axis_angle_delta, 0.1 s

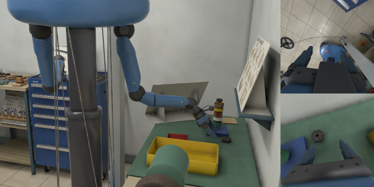R -21 -736 879, -32 -60 -73, -88 48 0, 78. L 523 199 999, 0 0 -100, 0 -100 0, 94. Base. Camera -1531 -89 1568, 95 -13 -28, -13 -99 2

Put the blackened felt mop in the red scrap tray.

right position: 0.2 -1.6 0.0; rotation: 0.00 0.00 1.00 3.0; gripper: 7.5
left position: 0.0 0.0 -0.1
base: 0.0 0.0 0.0
